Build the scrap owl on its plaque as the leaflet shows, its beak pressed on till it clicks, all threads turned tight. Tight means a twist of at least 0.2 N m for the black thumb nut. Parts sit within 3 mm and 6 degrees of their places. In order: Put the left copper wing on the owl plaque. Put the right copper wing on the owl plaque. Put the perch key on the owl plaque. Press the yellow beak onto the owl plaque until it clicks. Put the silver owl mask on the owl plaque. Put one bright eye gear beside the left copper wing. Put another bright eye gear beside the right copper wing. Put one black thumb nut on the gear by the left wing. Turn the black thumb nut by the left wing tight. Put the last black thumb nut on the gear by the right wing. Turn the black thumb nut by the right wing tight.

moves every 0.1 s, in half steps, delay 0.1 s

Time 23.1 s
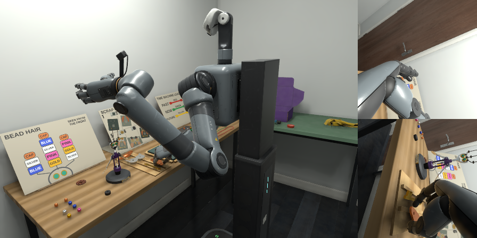C515 R473633521472580553406489467017t517523623i526570625m506543575r487540566e559590578 L430516444460491591588467535096t517513622i529394623m506393625r482393621e525583417

Rt500505500i500495500
Rt500511500i499490500
Rt500503500i500497500
Rt500507499i499493498m500500497r500500497
Rt501506498i500494497
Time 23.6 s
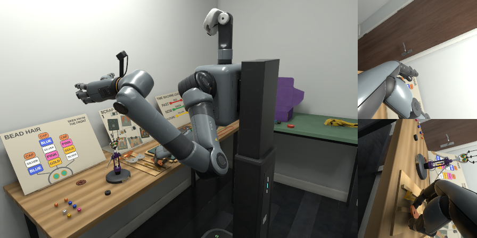C515 R473633521472580553406489467008t517529624i525564625m506543575r487540566e559590578 L430516444460491591588467535096t517513622i529394624m506393625r482393621e525583417

Rt501508498i500492498m500500497r500500497
Rm500500497r500500497
Ri500494499m500500497r500500497
Rm500500497
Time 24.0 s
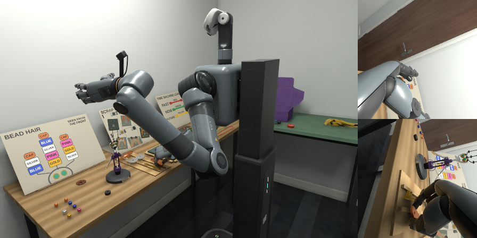C515 R473633521472580553406489467007t517530623i525563624m506544571r487540563e559590578 L430516444460491591588467535096t517513622i529394624m506393625r482393621e525583417

Rm500500497r500500497
hold
R501494502496500499500m500500497r500501497
R499482502490500495500
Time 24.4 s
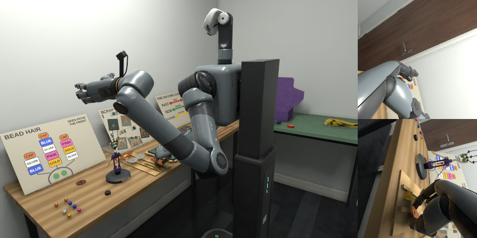C515 R473633521472580553406489467007t517530623i525563625m506544567r487540559e559590578 L430516444460491591588467535096t517513622i529394624m506393625r482393621e525583417

R498472507483500491500
R495464510476500489500m500501498r500501499
R493458512470500484500
R491452517463500482500e507488529
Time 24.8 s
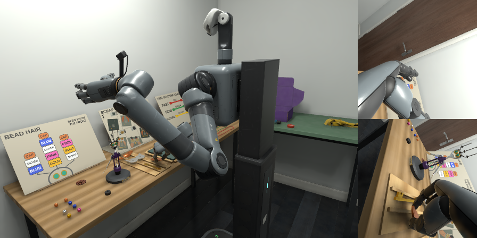C515 R472627522478589539405491469007t517530623i525563625m506544565r487541557e561589581 L430516444460491591588467535096t517513622i529394624m506393625r482393621e525583417

R489446524459502481500e505484532
R485444527456502478500
R485444532455500476500
R484444536453500477500
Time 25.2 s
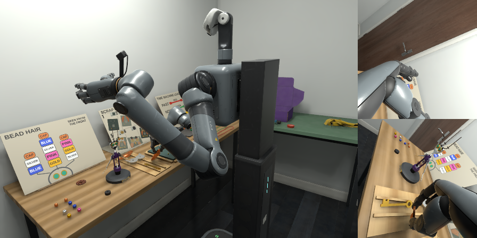C515 R470615527493599509404496471007t517530623i525563625m506545564r487542557e562586588 L430516444460491591588467535096t517513622i529394624m506393625r482393621e525583417

R480448537451500477500
R479452540451500475500t501505499i500494498r500501499
R485462548454506478500
R499476559460516485500t500503500
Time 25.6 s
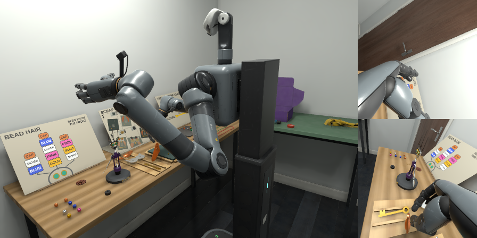C515 R466604534510596473404502471000t518536622i524557623m506545564r486542557e562582593 L430516444460491591588467535096t517513622i529394624m506393625r482393621e525583417

R510486568464524486500
R514490559471524488500t499495502i500505503m500499511r500497511
R507496529t499498501i500503502m500499510r500498510
Rt499497501i500503502m500500509r500498509
